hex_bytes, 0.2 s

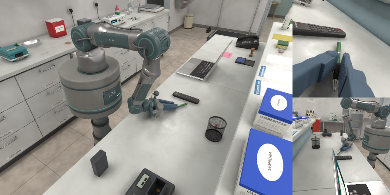R 168 692 860, 92 27 30, 34 -11 -93, 7. Camera 1613, 0 59 81, 100 0 0

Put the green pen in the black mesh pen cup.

92D82A7B08167F47E7FF3
